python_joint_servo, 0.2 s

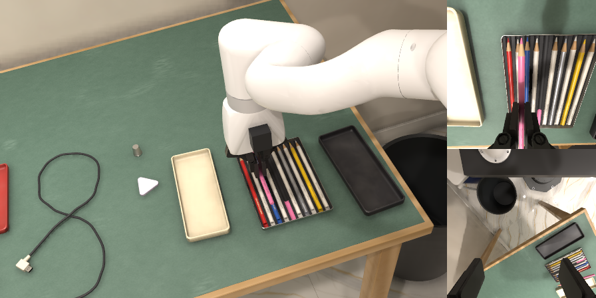R joints 53 -45 -20 133 -14 90 -141, 309 -232 278, 0 0 -100, 0 100 0, 89. L joints 62 52 -50 72 35 78 -44, 603 10 74, -5 8 -100, -85 -53 0, 6. Camera 391 596 846, 28 -59 -76, -94 -31 -11
right.servo_j([0.923, -0.785, -0.347, 2.324, -0.242, 1.573, -2.469])
right.gripper.move(0.089)
left.servo_j([1.078, 0.901, -0.878, 1.251, 0.609, 1.353, -0.776])
left.gripper.move(0.006)

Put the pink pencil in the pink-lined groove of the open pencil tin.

right.servo_j([0.922, -0.786, -0.346, 2.325, -0.242, 1.572, -2.469])
left.servo_j([1.159, 0.897, -0.896, 1.314, 0.607, 1.350, -0.735])
left.gripper.move(0.000)
